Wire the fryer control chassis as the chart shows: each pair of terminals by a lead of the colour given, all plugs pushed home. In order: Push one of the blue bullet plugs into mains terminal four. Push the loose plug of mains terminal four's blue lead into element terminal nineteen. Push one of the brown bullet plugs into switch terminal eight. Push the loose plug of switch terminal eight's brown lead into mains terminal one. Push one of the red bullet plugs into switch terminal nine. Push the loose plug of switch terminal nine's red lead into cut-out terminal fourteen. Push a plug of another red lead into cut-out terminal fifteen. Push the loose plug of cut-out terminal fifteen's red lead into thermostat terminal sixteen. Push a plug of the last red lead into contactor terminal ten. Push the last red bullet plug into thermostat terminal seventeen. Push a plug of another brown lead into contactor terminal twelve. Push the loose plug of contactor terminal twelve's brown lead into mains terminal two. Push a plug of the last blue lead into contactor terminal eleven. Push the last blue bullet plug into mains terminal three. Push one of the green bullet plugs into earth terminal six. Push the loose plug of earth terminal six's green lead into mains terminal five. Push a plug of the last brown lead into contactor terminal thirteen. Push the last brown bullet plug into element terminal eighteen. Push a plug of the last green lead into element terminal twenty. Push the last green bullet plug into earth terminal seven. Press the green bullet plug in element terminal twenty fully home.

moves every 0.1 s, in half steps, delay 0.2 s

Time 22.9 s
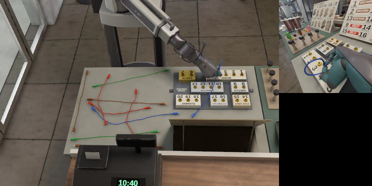C550 R572860576557573537543512410000t518537604i519559604m507532569r492529564l483531556e513813598

R500512497
R499510498
R499508498
R499508498
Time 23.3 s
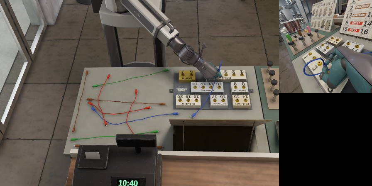C550 R572862576561569540543514411000t518537604i519559604m507532569r492529564l483531556e512816597

R499508498t500506497i501494497
R500508500t500507496i501493497m500500501
Rt500509496i501493497
Rt500510495i501492496
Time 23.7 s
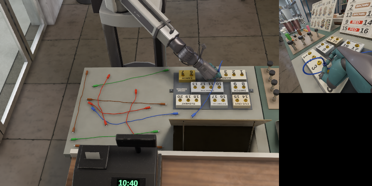C550 R572863576561569539542514410000t519537603i519558603m507532569r492529564l483531557e512817597

Rt500511494i502491495
Rt500512493
R500506500t501515491i503488493
R500512500t502522485i504482487m500500501r499500499l501500502
R501520502t502525482i505479484l501500501
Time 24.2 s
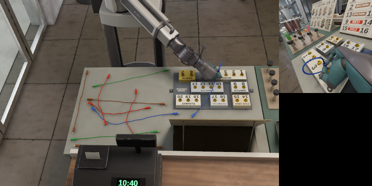C550 R572863576561569539542514410000t519537603i520558603m507532570r492529564l483531557e512818597

R504522502i505479483
R503522503m500500499
R503518503
hold
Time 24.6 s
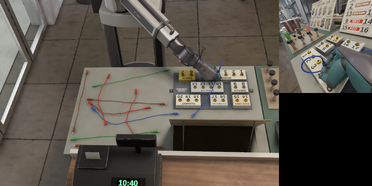C550 R572865576561569539542514410000t521537604i519557602m507532571r492529564l483531557e512819597

hold
R503508503
R503502503
R501500502
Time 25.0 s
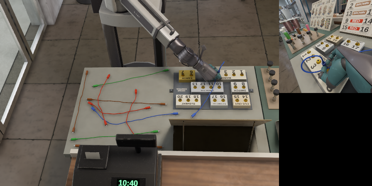C550 R572865576561569539542513410000t521537604i520556601m507532570r492529564l483531557e512820597

hold
Rt501526479
hold
hold
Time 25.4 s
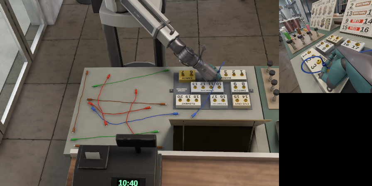C550 R572865576561569539542514410000t520537605i519556602m507532570r492529564l483531557e512819597

hold
hold
hold
R501504502
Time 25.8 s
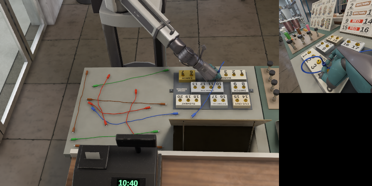C550 R572865576561569539542514410000t520537605i519557602m507532570r492529564l483531557e512819597

R501506502t501522483i504483487m500501503r500500501l500500502
Rt499510493i501494496m500501506r500500503l500500506
R498504501t498496498i499507502m500503513r500502510l500501508
Rt497492500i498510503m500502508r500501507l500501508
Rt497490502i498511504
